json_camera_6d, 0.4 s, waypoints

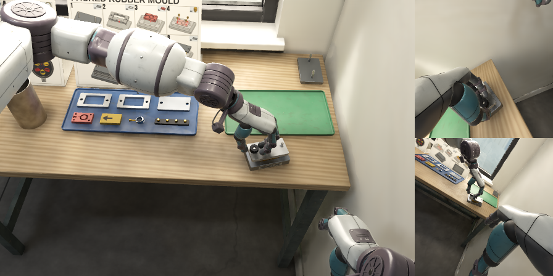R 247 241 749, -1 61 80, 10 -79 60, 119, tips 21 -14 152, 30 130 154, 6 130 155. L 130 25 1051, -2 62 79, -100 4 -5, 29, tips 22 -33 153, 34 -83 154, 9 -83 154. Base. Camera 916, 1 -61 -79
{"right": {"position": [0.247, 0.241, 0.749], "rotation": [-0.995, -0.084, 0.050, 0.097, -0.791, 0.604], "gripper": 0.119, "thumb": [0.021, -0.014, 0.152], "index": [0.030, 0.130, 0.154], "middle": [0.006, 0.130, 0.155]}, "left": {"position": [0.130, 0.025, 1.051], "rotation": [0.067, 0.786, -0.614, -0.998, 0.043, -0.054], "gripper": 0.029, "thumb": [0.022, -0.033, 0.153], "index": [0.034, -0.083, 0.154], "middle": [0.009, -0.083, 0.154]}, "base": [0.000, 0.000, 0.000]}

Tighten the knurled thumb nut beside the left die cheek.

{"right": {"position": [0.247, 0.241, 0.750], "rotation": [-0.995, -0.084, 0.050, 0.097, -0.791, 0.604], "gripper": 0.119, "thumb": [0.021, -0.014, 0.152], "index": [0.030, 0.130, 0.154], "middle": [0.006, 0.130, 0.155]}, "left": {"position": [0.130, 0.026, 1.052], "rotation": [0.714, 0.561, -0.420, -0.701, 0.564, -0.437], "gripper": 0.028, "thumb": [0.022, -0.035, 0.153], "index": [0.034, -0.082, 0.154], "middle": [0.009, -0.081, 0.154]}, "base": [0.000, 0.000, 0.000]}
